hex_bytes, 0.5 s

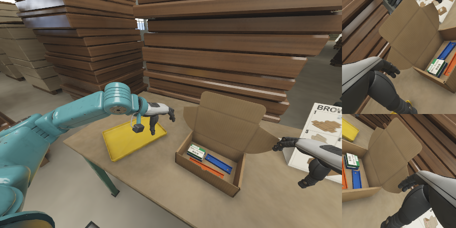R 355 324 185, 5 98 19, -4 -19 98, 88, tips 15 -4 125, 21 98 125, 4 99 125. L -33 324 357, 11 98 16, -76 19 -62, 88, tips 15 5 124, 21 -99 126, 4 -98 125. Base. Head 24 37. Camera 1336, 0 60 80, 100 0 0

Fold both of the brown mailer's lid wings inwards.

80080080080080080015080080080080080080080080080080080080080080080015E80080080080080080080080080083296B747800800
